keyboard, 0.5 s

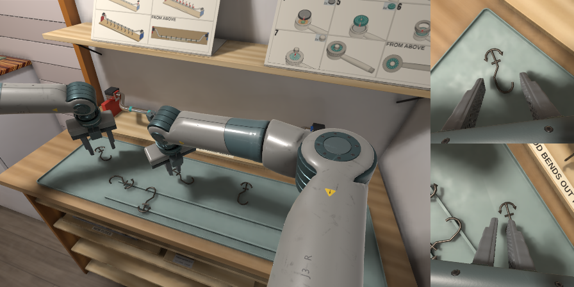R -115 534 526, -7 92 38, 87 -13 48, 16. L -390 546 635, -16 93 32, 87 -2 50, 60. Base. Camera 599, 2 63 78, 100 -3 0

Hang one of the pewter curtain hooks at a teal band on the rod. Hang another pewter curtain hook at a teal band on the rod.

R> a15 r12 s25 k5 q36 l21 L> d1 f5 w2 i9 e15 j4
